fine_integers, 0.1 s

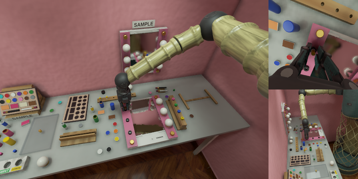R 640 -346 868, 0 0 -100, -61 -79 0, 22. Camera 284 7 1541, 43 -55 -72, -79 -61 0
64025,-34568,86844,-29709,10137,42,2197

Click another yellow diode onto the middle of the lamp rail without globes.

64226,-34557,88197,-29709,10138,37,2146
